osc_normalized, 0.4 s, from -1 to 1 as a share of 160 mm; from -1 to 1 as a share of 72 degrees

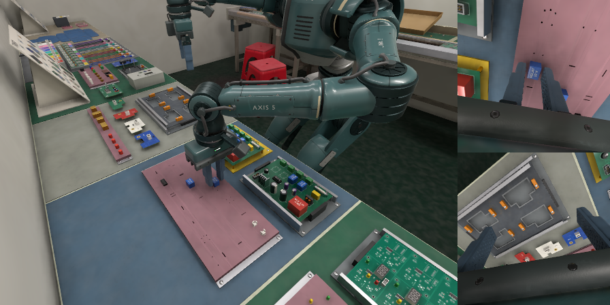R 485 -22 205, 0 0 -100, 0 100 0, 110. L 500 352 33, 0 -2 -100, 94 34 0, 22. Base. Camera 572 768 454, -20 -75 -63, -96 29 -4

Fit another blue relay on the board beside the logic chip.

[0.000, 0.000, 0.000, 0.000, 0.000, 0.000, -1.00, 0.001, -0.003, -0.007, 0.000, 0.000, 0.000, 0.59, 0.000, 0.000, 0.000]
